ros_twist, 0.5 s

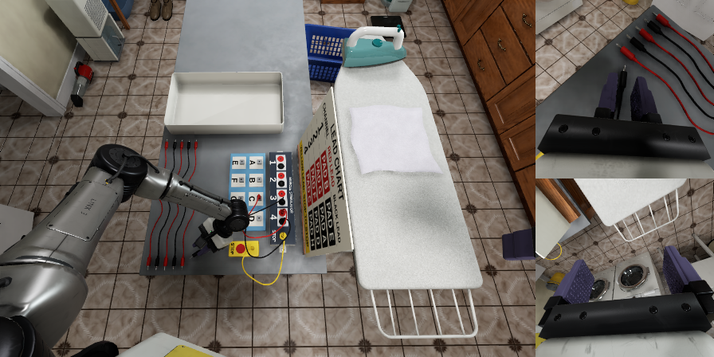R 355 -376 477, 0 0 -100, 0 -100 0, 94. L 220 242 49, -66 52 -54, 61 79 0, 21. Head 17 69. Camera 213 17 849, 34 11 -93, 30 -96 0

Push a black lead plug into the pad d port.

right_twist: {linear: {x: 0.000, y: 0.000, z: 0.000}, angular: {x: 0.00, y: 0.00, z: 0.00}}
right_gripper: {position: 0.094}
left_twist: {linear: {x: -0.017, y: 0.014, z: -0.015}, angular: {x: 0.00, y: 0.00, z: 0.00}}
left_gripper: {position: 0.021}
head: {pan: 0.00, tilt: 0.00}
